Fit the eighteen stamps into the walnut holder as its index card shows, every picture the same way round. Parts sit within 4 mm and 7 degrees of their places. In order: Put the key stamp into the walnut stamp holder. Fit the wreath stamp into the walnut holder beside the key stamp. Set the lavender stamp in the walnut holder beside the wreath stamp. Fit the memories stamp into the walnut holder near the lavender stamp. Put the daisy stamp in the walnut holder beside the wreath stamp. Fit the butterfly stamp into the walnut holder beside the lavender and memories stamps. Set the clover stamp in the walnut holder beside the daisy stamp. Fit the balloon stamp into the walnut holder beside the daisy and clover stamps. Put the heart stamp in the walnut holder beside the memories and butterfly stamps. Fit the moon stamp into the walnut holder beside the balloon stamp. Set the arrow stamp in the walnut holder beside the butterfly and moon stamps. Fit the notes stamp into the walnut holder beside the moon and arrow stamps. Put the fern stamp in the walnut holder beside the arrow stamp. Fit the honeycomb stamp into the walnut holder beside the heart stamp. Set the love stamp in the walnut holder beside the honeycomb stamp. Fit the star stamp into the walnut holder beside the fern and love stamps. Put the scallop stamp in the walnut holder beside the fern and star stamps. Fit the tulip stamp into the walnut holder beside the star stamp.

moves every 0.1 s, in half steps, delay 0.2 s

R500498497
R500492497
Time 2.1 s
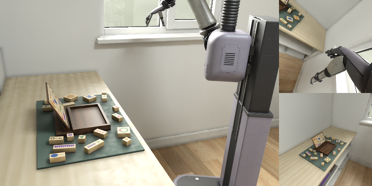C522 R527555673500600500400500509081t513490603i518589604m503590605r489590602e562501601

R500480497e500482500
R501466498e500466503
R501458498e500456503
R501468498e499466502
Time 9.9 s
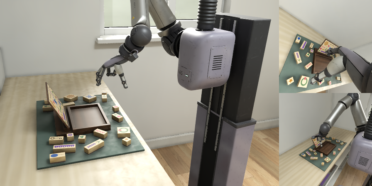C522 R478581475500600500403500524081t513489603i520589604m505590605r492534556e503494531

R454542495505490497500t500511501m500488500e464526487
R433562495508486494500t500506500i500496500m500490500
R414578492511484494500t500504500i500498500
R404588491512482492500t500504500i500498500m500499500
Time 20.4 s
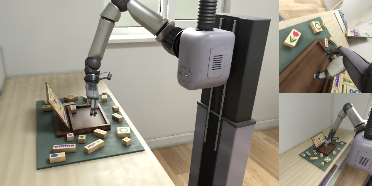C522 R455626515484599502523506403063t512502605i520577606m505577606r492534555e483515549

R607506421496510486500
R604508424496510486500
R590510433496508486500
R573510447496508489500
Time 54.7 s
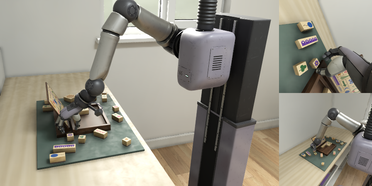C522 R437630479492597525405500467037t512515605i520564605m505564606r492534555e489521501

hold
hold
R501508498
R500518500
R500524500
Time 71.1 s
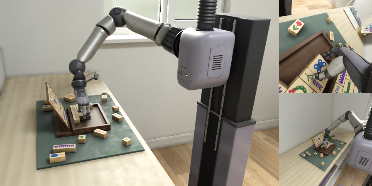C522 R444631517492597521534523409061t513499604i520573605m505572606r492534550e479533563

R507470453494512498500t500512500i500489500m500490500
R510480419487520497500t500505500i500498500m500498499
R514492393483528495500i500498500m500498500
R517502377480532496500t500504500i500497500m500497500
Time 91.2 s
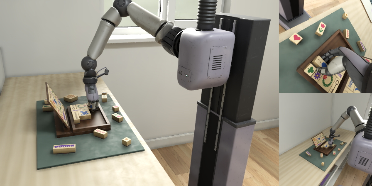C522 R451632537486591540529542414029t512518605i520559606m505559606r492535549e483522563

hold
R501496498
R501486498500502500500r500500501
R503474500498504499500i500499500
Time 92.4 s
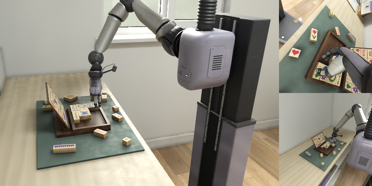C522 R458627539500595532496532405036t512515604i520563605m505564605r492533555e491517571

R535500515483554507500
R526500510489538506500
R518498507493528505500
R513498506495524503500
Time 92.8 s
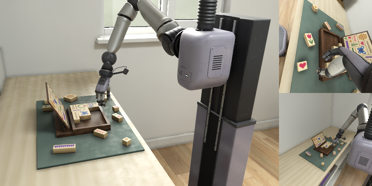C522 R465627542508598518457520412036t512515604i520563605m505564605r492533555e499516579

R515498508495522503500
R516500509493526505500e515494508
R525498514491538508500e506482490
R534498516487550512500e494470471
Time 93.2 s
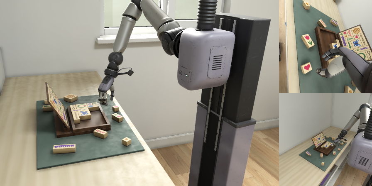C522 R468627543508599512442515419036t512515604i520563605m505564605r492533555e503516583

R536502513484554512500e481478464
R532510512487546512500e471496469
R521516510492530509500e467510480
R510520506498518506500e471516488
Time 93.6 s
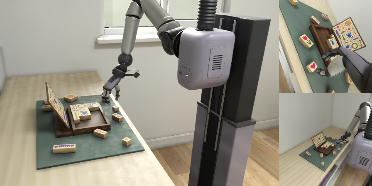C522 R473627546504600504422505437036t512515604i520563605m505564605r492533555e503512579

R504514501
hold
hold
hold
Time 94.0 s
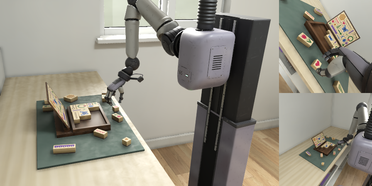C522 R475630547500600500414500449036t512515604i520563605m505564605r492533555e498514576

R501510498
R501520498e480520499
R501526498e473524495
R501524498e474524493
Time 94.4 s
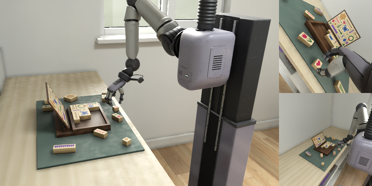C522 R476632547500600500414500449036t512515604i520563605m505564605r492533555e498515576

R500516497e483518495
Rt500504500i500496500m500496500
R500502497t500505500i500495500m500495500
Ri500495500m500495500
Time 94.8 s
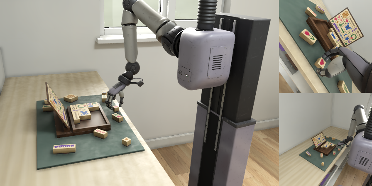C522 R476636547500600500414500449036t512515604i520563605m505564605r492533555e493519576

Rt500504500i500495500m500495500
Ri500495500m500495500
Rt500503500i500495500m500495500
Rt500498500i500495500m500495500
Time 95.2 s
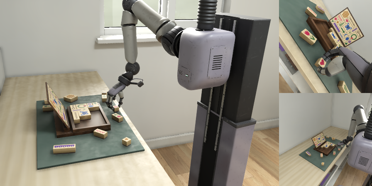C522 R476636547500600500414500449025t512520604i520557605m505558605r492533555e493520575

Rt500502500i499499500m500499500
Rt501507499i499498499m500498499r499501499
Rr500500497
Rt501509499i500497499m500497499
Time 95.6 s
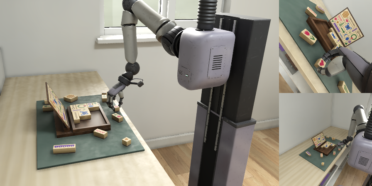C522 R476636547500600500414500449023t512519604i520554606m505555606r492533555e493520575

Rt501507499i500496499r500500498
R501496498r500500498
R501486498r500500498
R500472497500502500500
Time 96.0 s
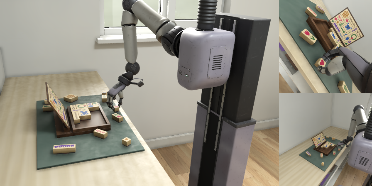C522 R476636547500600500414500449021t513521605i520555605m505555606r492534552e493520575

R491456492499506502500
R479446484497512503500t500507498r500501499e513446455
R457450473498524506500e498456442
R436462460496534510500e483474437
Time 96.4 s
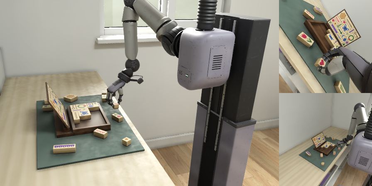C522 R475630546499600500413499451021t513521605i520555605m505555606r492533550e495515574

R422478450495542512500
R415488445495546514500r500501499
R420494443497552516500
R428496442498556517500
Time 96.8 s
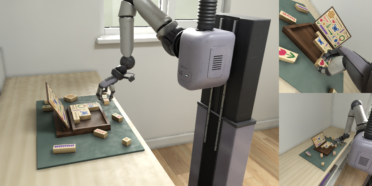C522 R463624540494600498405493471021t512521604i520555605m505555606r492535550e493509563

R441496443500560518500
R454496446501562517500
R467496447501566517500
R478496449504568517500
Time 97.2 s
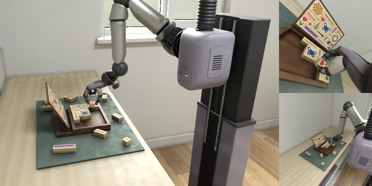C522 R449624530483598501402483505021t512521604i520555605m505555606r492535549e485512547

R488496450507570517500e488528407
R497496452508572515500
R501496453509572514500
R504496453511572512500
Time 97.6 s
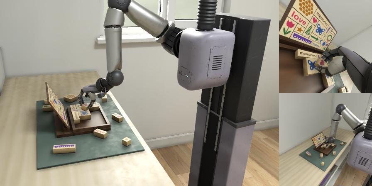C522 R445623521475596513415472544021t512521604i520555605m506555606r492535549e481516528

R505498454512570511500
R504500456511568509500
R504502461510560506500
R504504469509550505500
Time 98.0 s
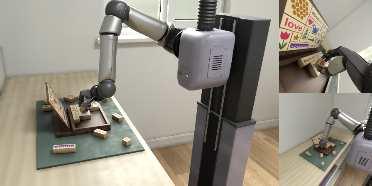C522 R445622513477593530444462573021t512521604i520555605m506555606r492535549e480523516

R504506477506534502500
R503506487504520501500
R502504494
R501502498502504501500
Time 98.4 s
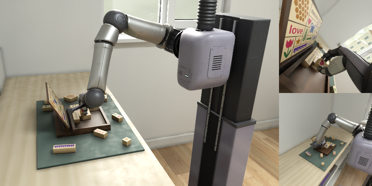C522 R445623508485590540468457584021t512521604i520555605m506555606r492535549e479532509

hold
hold
R501498498
hold
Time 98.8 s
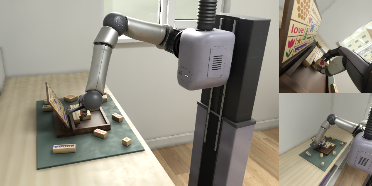C522 R445624508486590542470456585021t512521604i520555605m506555606r492535549e479534508

R500500500
R500504503499502502500
R500510503
R502516501
R501522498
R501526498
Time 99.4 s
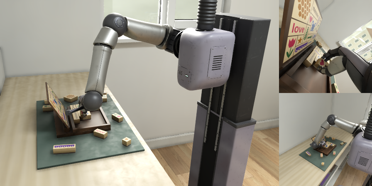C522 R445625508486590541471456585021t512521604i520555605m506555606r492535549e479535508

R501524498
R502520501
R500514500
R496508499
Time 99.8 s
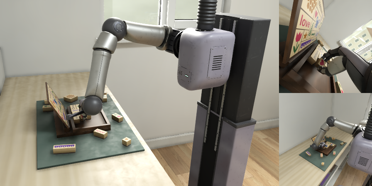C522 R445630508486590541471456585021t512521604i520555605m506555606r492535549e478539507

Rt501506499m500496498
hold
hold
hold
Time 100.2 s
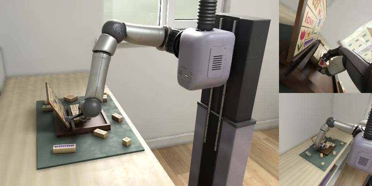C522 R444631508486590541471456585021t512521604i520555605m506555605r492535549e478541506

hold
hold
R503498500
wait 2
Rt500504500i500499500m500498500
Rt500501500i500499500m500499500
Rt500499500i500502500m500502500
Rt500497500i500503500m500503500
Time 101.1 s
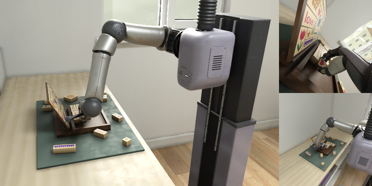C522 R444631508486590541471456585022t513520604i520554605m506555605r492535549e478541506

Rt500496500i500504500m500504500
Rt500496500i500506500m500505500r500499502
Rt500499500m500504500r500499504
Rr500499505
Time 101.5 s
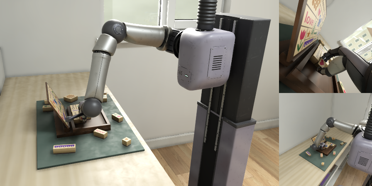C522 R444631508486590541471456585027t512518605i521557605m506558605r492535549e478541506

Rr500499504
Ri499500500
R503490500r500500502
R503478500
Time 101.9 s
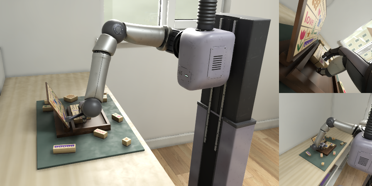C522 R444631508486590541471456585033t512516605i521562605m506561605r492534554e478541506

R503464508
R505454525496502499500
R508456555491506498500
R512468590487510497500
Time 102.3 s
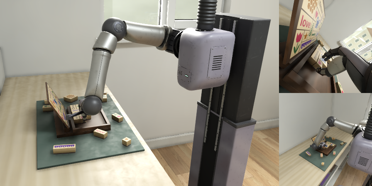C522 R445628508486590541471456585033t512516605i520562605m506561605r492534555e478538507

R518484616484512494500
R520498629481514494500
R522506633481514494500
R523508635481514494500
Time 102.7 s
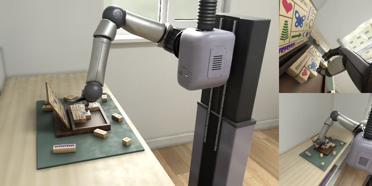C522 R446623522489593535475463589033t512516605i520562605m506562605r492534555e477528520

R523508635480514496500
R523510635480514496500
R523510635481514497500
R523510635481514497500
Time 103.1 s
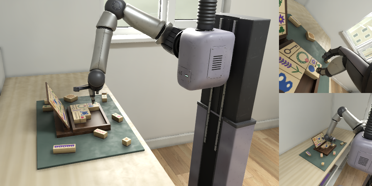C522 R450624546495597524482476595033t512516605i520562605m506562605r492534555e478522541

R523510635480514499500
R523512632480514499500
R522514620483512498500
R517514602486510498500
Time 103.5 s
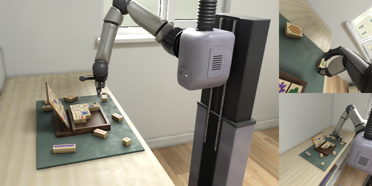C522 R454626570499599511490489599033t512516605i520562605m506562605r492534555e484519561

R512512577490508499500
R509512550494506500500
R506508527
R504504511
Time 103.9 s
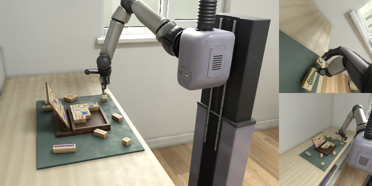C522 R457629589500600501496499600033t512516605i520562605m506562605r492534555e491519573

hold
hold
hold
R500508497500500500500
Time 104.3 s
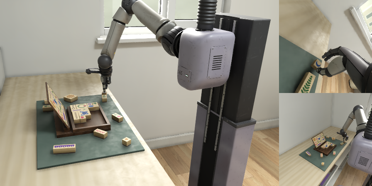C522 R458631593500600500498500600033t512516605i520562605m506562605r492534555e492520575

R500518497
R500524497
R501524498
R501516498
hold
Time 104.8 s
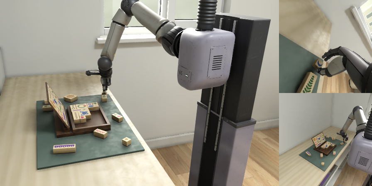C522 R458633593500600500498500600033t512516605i520562605m506562605r492534555e491522575

hold
hold
Rt500505500i500496500m499495500
Rt500506500i500495500
Ri500495500m500494500
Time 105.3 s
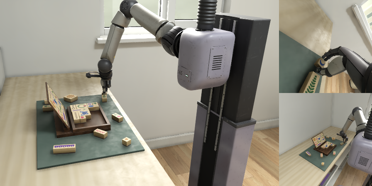C522 R458636593500600500498500600033t512516605i520562605m506562605r492534555e490524576

Rt500505500i500495500m500494500
Rt500500499i500495500m500499500
Rt500502499i500499499m500498499
Rt501507498i500498499m500497498r500500499
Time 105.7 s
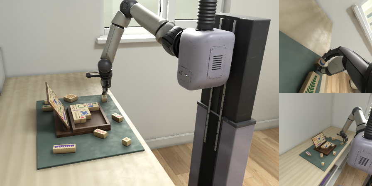C522 R458636593500600500498500600023t513521605i520557606m505556606r492534555e490524576

Rt501509498r500500497
hold
Rt500507499m500497499
R501496498i500497499m500496499r500500498
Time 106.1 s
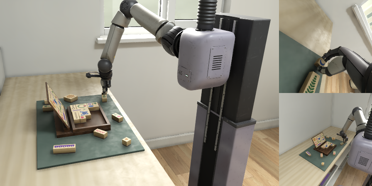C522 R458636593500600500498500600022t513521604i520556605m505555605r492534554e490524576

R501484498r500500498
R501468496500498500500
R499452480503496500500r500500498
R497442460508494499500
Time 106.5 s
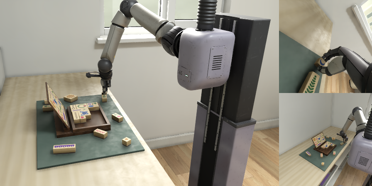C522 R458635593500600500498500600022t513522604i520556605m506556605r492534551e490524575

R492448424516490500500
R488460392521486503500r500501499
R488476370527482502500
R488486362529482504500
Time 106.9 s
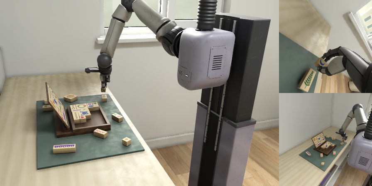C522 R457626587500600504494496600021t513522604i520556605m506556605r492534550e491516570

R488494359529482504500
R491496359527480505500
R491496362524480505500
R491498365524480505500
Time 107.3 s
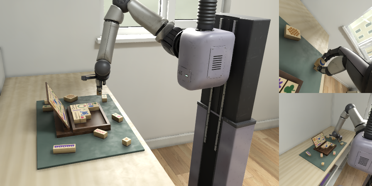C522 R454623564496598522484478596021t513522604i520556605m506556605r492535549e482517553

R492500379522484506500
R495504400519486506500
R497506431512490505500
R498508456507494504500
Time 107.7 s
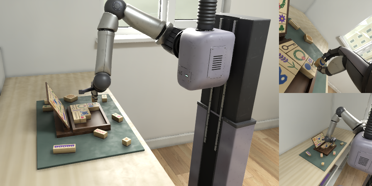C522 R452622540490593536474462589021t513522604i520556605m506556605r492535549e477523531

R500506479
hold
hold
hold
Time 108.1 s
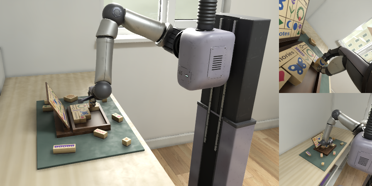C522 R451624530486590541471456585021t513522604i520556605m506556605r492535549e477527521

R503502500501496498500t501507499i499497500
R503506500
R503512500501496498500
R503516500
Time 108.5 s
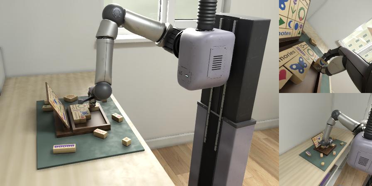C522 R451624530485590541470456585021t513522605i520556605m506556605r492535549e477528521

R503522500
R501526498
R501526498
R501522498
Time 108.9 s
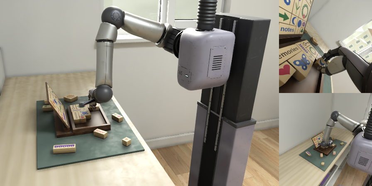C522 R451627530485590541468456584021t513522605i520556606m506555605r492535549e476530520

R498514499
R496506499
hold
R498500499
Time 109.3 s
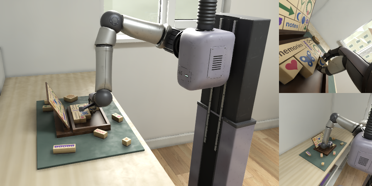C522 R451631530485590541468456584021t513522605i520556606m506555605r492535549e475534519

hold
hold
R501498498t501505499i500498499m500497499
Rt500502500i500499500m500499500
Rt500499500i500501500m500501500
